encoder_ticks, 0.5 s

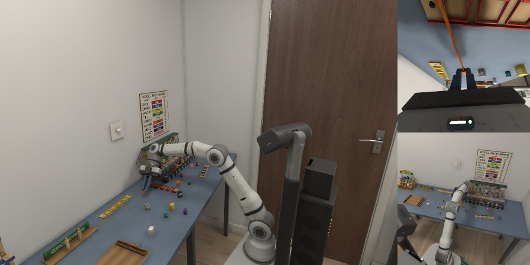R joints -12 30 71 42 87 72, 602 269 46, -22 63 -74, -92 -39 -6, 10. Torso joints 148. Base. Camera -205 836 622, 59 -76 -27, -79 -61 -1
1909,2392,2853,2525,3033,2873,10,148,0,0,2048

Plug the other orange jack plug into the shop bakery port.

1910,2344,2719,2435,3093,2786,0,148,0,0,2048
